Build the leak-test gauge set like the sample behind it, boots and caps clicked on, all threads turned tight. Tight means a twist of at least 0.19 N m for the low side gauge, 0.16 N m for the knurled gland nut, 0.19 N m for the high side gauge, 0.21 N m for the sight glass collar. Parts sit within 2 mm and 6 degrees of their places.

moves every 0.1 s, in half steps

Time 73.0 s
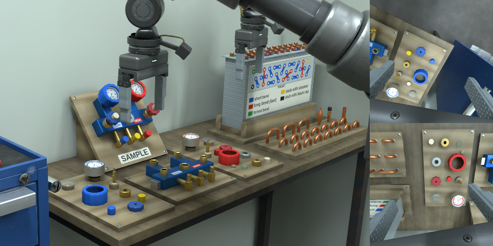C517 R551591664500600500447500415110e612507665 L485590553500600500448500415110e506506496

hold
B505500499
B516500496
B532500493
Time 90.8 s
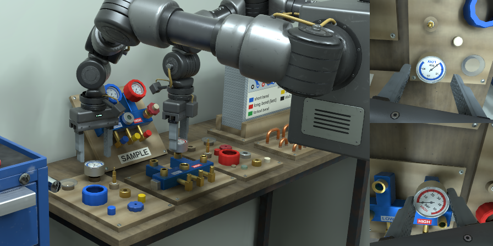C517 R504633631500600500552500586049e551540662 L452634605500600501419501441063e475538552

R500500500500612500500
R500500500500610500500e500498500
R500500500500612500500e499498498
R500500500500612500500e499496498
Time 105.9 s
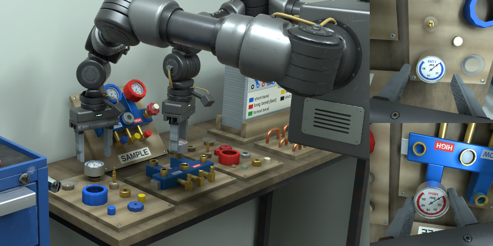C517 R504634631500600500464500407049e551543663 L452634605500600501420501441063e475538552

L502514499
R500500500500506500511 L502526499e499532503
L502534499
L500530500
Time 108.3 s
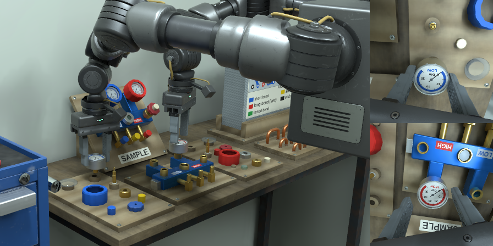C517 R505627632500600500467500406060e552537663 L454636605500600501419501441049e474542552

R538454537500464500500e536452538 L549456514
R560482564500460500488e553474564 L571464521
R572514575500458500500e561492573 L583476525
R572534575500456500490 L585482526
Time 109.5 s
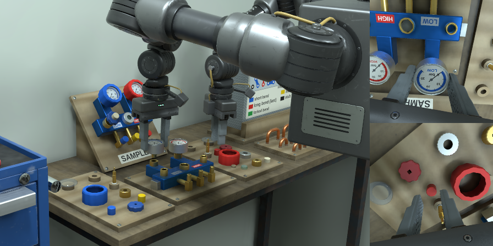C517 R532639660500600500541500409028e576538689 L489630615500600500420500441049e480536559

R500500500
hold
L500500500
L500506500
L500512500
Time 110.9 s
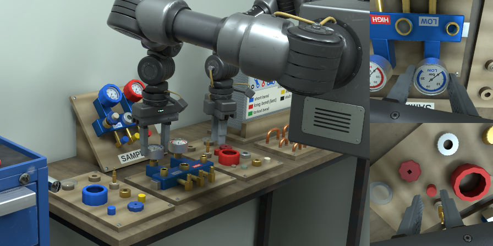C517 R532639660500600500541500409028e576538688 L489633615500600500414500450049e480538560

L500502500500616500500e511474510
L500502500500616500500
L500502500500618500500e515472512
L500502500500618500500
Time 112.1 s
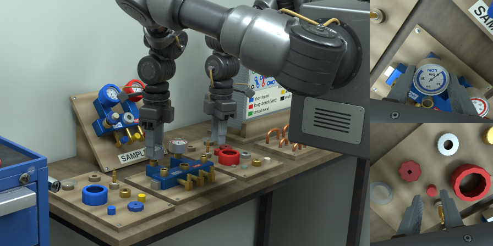C517 R532639660500600500541500409028e576538688 L489633615500600500540500591049e484529563

L501502502502616499500e496506498
L501502502502618499500e497504499
L501502502500618500500e500500500
L501502502500618500500e500502500
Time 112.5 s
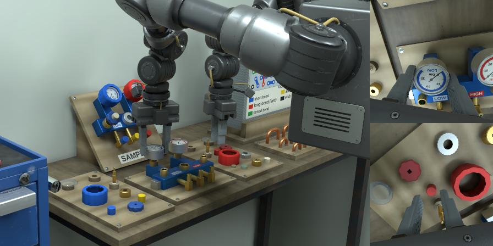C517 R532639660500600500541500409028e575538688 L489633615500600500595500532049e484529563

L501502502502618499500e499500498
L501502502500618500500e497506499
L501502502500618500500
L500502500500616500500e500500500
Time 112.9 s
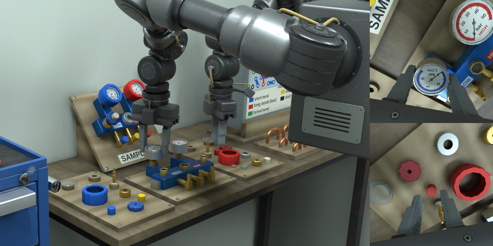C517 R532639660500600500541500409028e575538688 L489633615500600500587500451049e484529563

L501502502500618500500e496508498
L501502502500618500500
L501502502500618500500
L501502502500610500500
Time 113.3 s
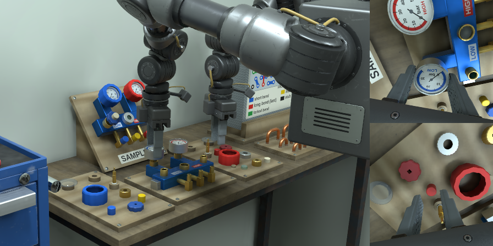C517 R532639660500600500541500409028e575538688 L489633615500600500521500402049e485528564

L500502500500570500500
L500502500500528500500
hold
hold
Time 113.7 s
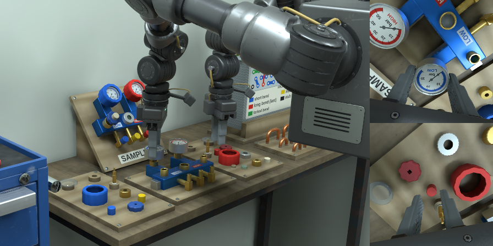C517 R532639660500600500541500409028e575538688 L489633615500600500490500401049e486525565

L501502502500500500510
L501502502500500500507
hold
hold
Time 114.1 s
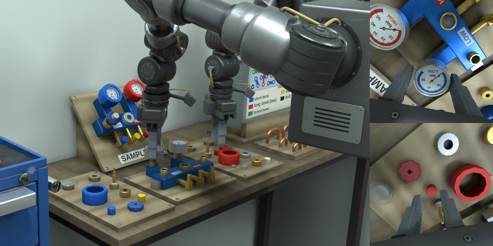C517 R532639660500600500541500409028e576538688 L489634615500600500489500401056e486526565

L499500498500490500500
L499500498500454500500
L500500500500414500500
L500500500500390500500
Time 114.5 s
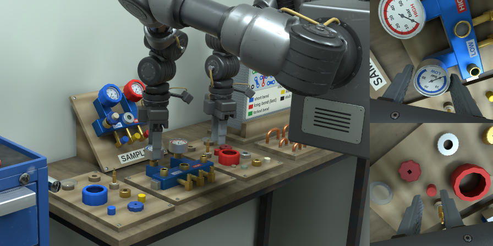C517 R532639660500600500541500409028e576538688 L489634615500600500529500404056e485528564

L499498498500384500500
L499500498500384500500
L500500500500386500500
L500500500500386500500
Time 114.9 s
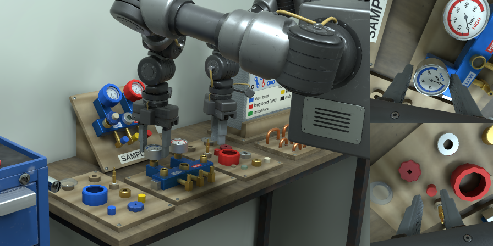C517 R532639660500600500541500409028e576538688 L489634615500600500590500457056e482534562

L500500500500386500500
L500500500500388500500
L502500499500386500500
L502498499500386500500e494518494
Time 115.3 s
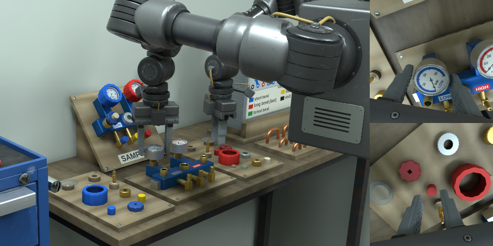C517 R532639660500600500541500409028e576538688 L489634615500600500593500536056e480540560

L500500500500386500500e500502500
L500500500500388500500e500498500
L501500502500388500500e500498500
L500500500500386500500e500502500
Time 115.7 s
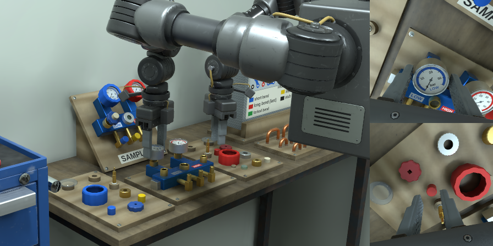C517 R532639660500600500541500409028e576538688 L489634615500600500539500592056e479541560

L500500500500384500500e500500500
L500498500500386500500e500502500
L502498499500388500500e500500500
L502500499500386500500e500498500
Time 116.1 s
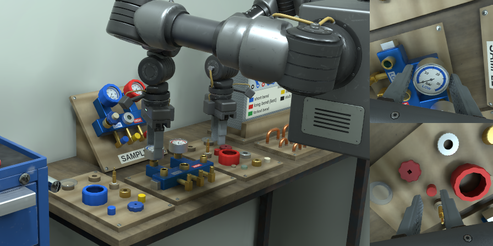C517 R532639660500600500541500409028e576538688 L489633615500600500459500591056e479541559

L500500500500386500500e500498500
L500500500500386500500e500500500
L500500500499386498500e500500500
L500498500500384500500e500498500
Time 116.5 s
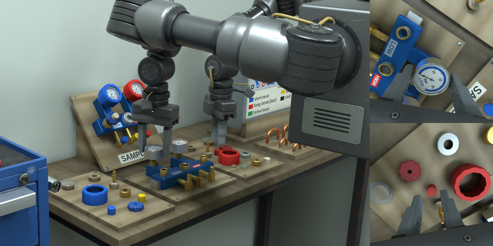C517 R532639660500600500541500409028e576538688 L489634615500600500406500533056e479541560

L500500500500384500500e500500500
L500500500500388500500e500498500
L500500500500388500500e500500500
L500498500500386500500
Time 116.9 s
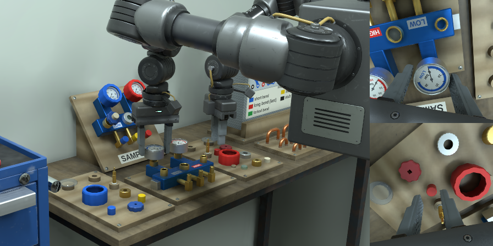C517 R532639660500600500541500409028e576538688 L489633615500600500411500455056e479540560

L502500499500394500500
L499500498500430500500
L499500498
hold
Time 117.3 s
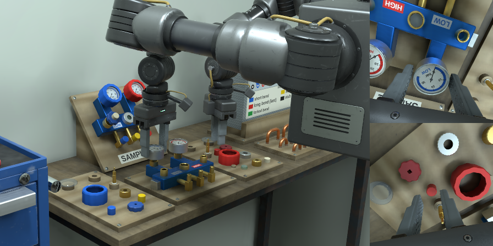C517 R532639660500600500541500409028e576538688 L489633615500600500437500423056e479544559

L502500499500500500487
hold
L500500500
hold
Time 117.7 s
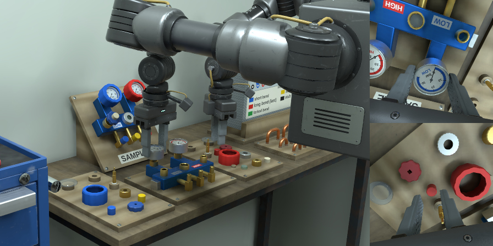C517 R532639660500600500541500409028e576538688 L489633615500600500437500423050e479544559

L500500500500508500492
L500500500500546500500
L500500500500590500500e506476506
L500500500500614500500
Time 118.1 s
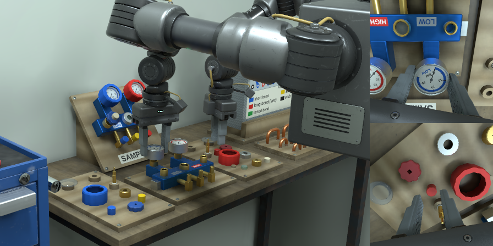C517 R532639660500600500541500409028e576538688 L489633615500600500411500455050e479542559

L500500500500618500500
L500500500500616500500e509468506
L500500500500616500500
L500500500500618500500
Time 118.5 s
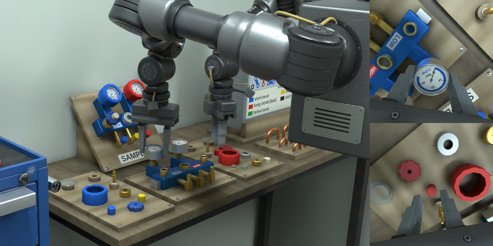C517 R532639660500600500541500409028e576538688 L489633615500600500407500536050e481536561

L500500500500618500500
L500500500500616500500e515472512
L500500500500616500500
L500500500500616500500e510484508
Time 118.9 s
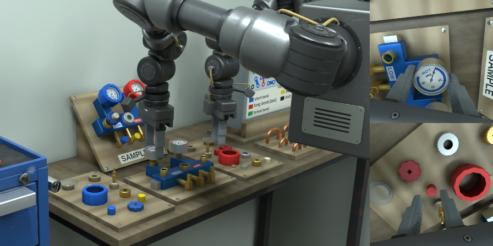C517 R532639660500600500541500409028e576538688 L489633615500600500464500593050e483530562

L500500500500618500500e506492506
L500500500500618500500e501500502
L500500500500618500500e501502502
L500500500500616500500
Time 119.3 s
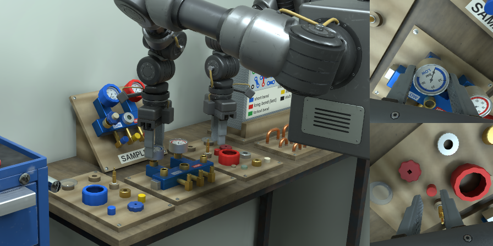C517 R532639660500600500541500409028e576538688 L489633615501600500545500589050e484529563

L500500500500618500500e501500502
L500500500501618502500e497506499
L500500500501618502500e501500502
L500500500500618500500e500500500
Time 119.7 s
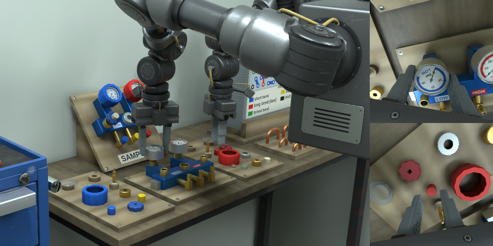C517 R532639660500600500541500409028e576538688 L489634615501600500597500526050e484529563

L500500500500618500500e500500500
L500500500500618500500e500500500
L500500500500618500500e500500500
L500500500500618500500e499502498
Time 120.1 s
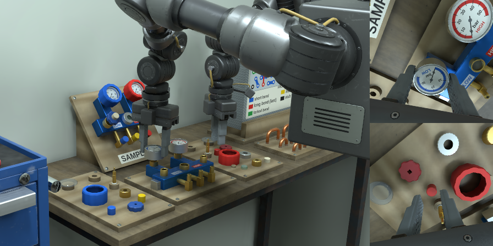C517 R532639660500600500541500409028e576538688 L489634615500600500584499445050e484529563

L500500500500616500500e499502498
L500500500500618500500e499500498
L500500500500610500500
L500500500500570500500e499498498
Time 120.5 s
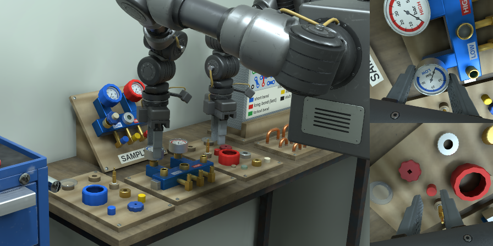C517 R532639660500600500541500409028e576538688 L489634615500600500520500402050e485529564

L500500500500528500500
hold
hold
L500500500500500500510
L500500500502500499507
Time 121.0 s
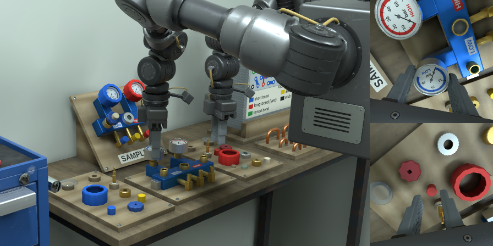C517 R532639660500600500541500409028e575538688 L489634615500600500515500401050e484529563

hold
L500500500500500500500
L500500500500494500500
L500500500500454500500
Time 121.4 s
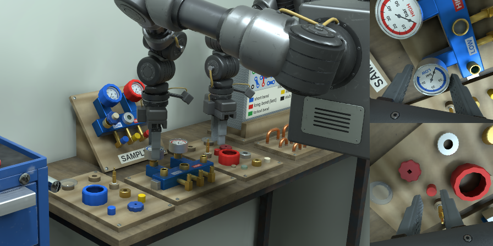C517 R532639660500600500541500409028e575538688 L489634615500600500517500401057e484530563

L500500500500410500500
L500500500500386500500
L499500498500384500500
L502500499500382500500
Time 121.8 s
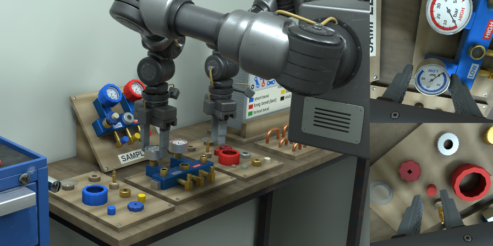C517 R532639660500600500541500409028e576538688 L489634615500600500578500437057e481535561

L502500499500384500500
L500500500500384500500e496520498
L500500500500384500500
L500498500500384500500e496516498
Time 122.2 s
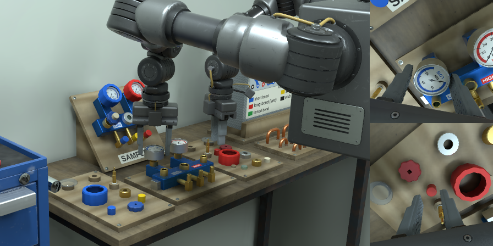C517 R532639660500600500541500409028e576538688 L489634615500600500599500514057e480540560

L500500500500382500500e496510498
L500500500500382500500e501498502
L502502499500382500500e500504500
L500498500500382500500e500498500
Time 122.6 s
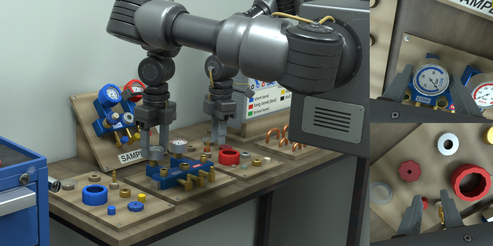C517 R532639660500600500541500409028e575538688 L489634615500600500555500583057e479541560

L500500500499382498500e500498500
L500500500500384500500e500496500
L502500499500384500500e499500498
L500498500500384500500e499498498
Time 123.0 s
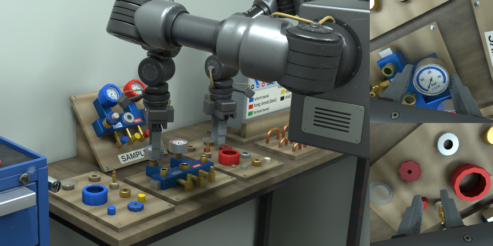C517 R532639660500600500541500409028e575538688 L489634615500600500475500597057e479541560

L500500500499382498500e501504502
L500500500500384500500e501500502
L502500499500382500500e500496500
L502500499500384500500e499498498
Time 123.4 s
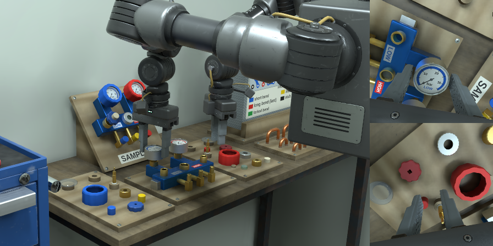C517 R532639660500600500541500409028e576538688 L489634615500600500411500546057e479541560

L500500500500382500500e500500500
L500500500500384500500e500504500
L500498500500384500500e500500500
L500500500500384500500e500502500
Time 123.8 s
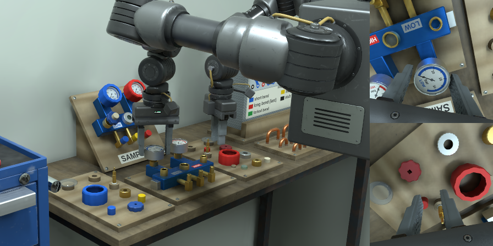C517 R532639660500600500541500409028e576538688 L489634615500600500406500465057e479541560

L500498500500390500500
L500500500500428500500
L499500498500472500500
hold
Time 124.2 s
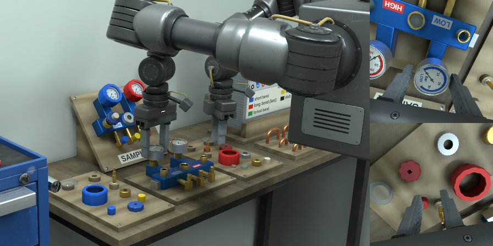C517 R532639660500600500541500409028e576538688 L489634615500600500437500423057e479543559

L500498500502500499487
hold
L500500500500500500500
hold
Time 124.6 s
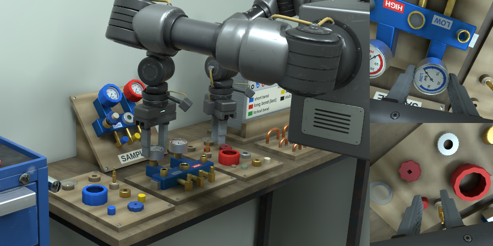C517 R532639660500600500541500409028e576538688 L489634615500600500437500423050e479543559

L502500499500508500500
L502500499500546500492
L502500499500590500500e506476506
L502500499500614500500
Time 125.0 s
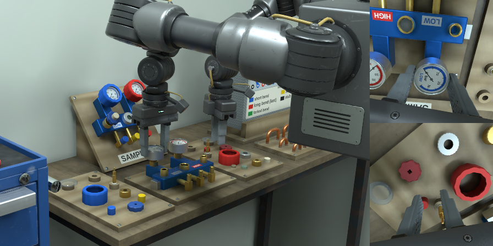C517 R532639660501600500541500409028e576538688 L489634615500600500416500446050e479541559

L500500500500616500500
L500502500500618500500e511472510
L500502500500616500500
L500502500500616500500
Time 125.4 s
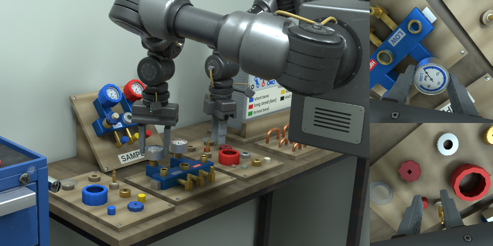C517 R532639660500600500541500409028e575538688 L489634615501600500404501526050e481535561

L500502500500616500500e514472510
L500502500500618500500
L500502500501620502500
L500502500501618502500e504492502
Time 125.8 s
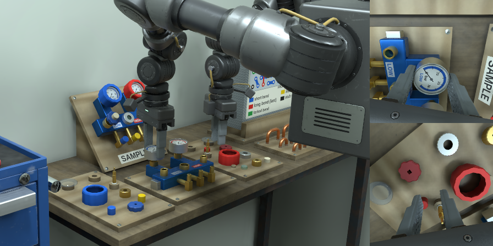C517 R532639660500600500541500409028e575538688 L489634615501600500455500589050e484529563

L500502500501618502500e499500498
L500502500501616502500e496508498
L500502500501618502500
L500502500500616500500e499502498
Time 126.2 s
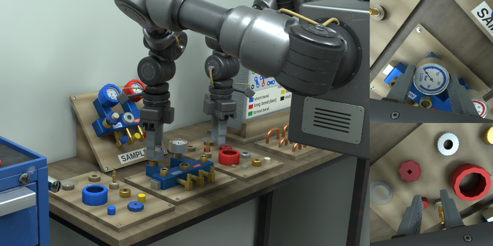C517 R532639660500600500541500409028e576538688 L489634615500600500536500593050e484529563

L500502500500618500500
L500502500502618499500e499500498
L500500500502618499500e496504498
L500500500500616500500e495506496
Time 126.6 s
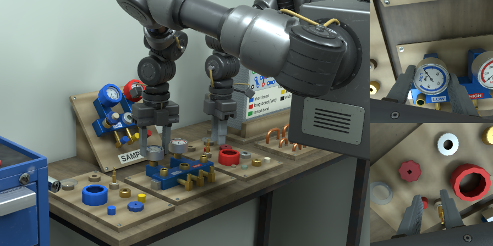C517 R532639660500600500541500409028e576538688 L489634615500600500594500535050e484529563

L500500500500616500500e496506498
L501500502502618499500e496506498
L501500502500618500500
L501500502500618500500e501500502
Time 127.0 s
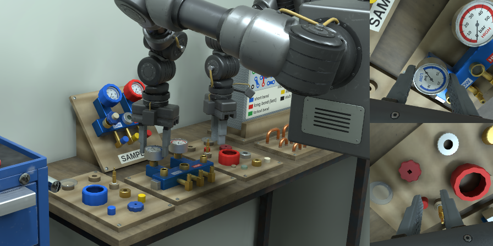C517 R532639660500600500541500409028e576538688 L489634615500600500589500455050e484529563

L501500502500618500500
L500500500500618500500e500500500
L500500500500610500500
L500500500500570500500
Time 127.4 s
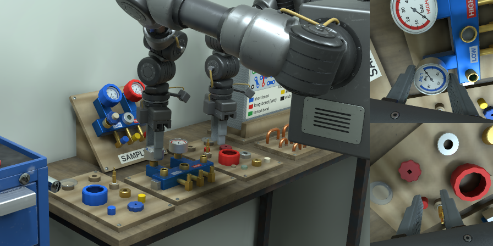C517 R532639660500600500541500409028e576538688 L489634615500600500527500404050e485528564

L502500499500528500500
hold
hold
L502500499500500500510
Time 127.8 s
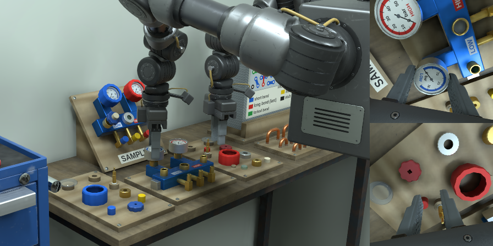C517 R532639660501600500541500409028e576538688 L489634615500600500515500401050e485527564

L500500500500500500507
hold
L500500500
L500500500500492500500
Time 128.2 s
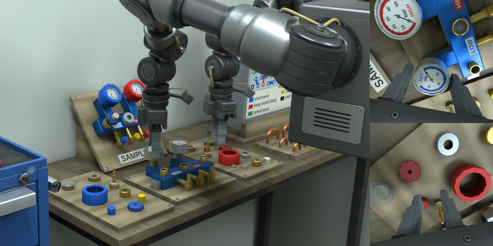C517 R532639660500600500541500409028e576538688 L489634615500600500515500401057e485528564

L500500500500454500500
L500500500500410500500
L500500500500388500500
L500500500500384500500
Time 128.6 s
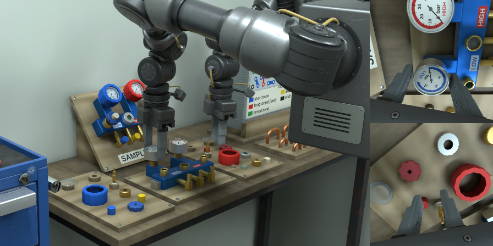C517 R532639660500600500541500409028e576538688 L489634615500600500562500422057e483531563

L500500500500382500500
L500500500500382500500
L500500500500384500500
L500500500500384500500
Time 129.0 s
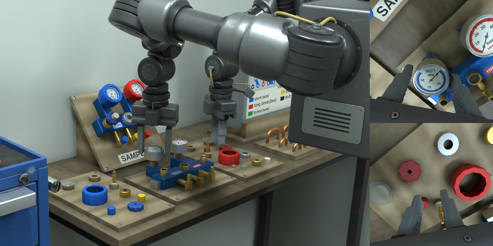C517 R532639660500600500541500409028e576538688 L489634615500600500600500494057e480538561

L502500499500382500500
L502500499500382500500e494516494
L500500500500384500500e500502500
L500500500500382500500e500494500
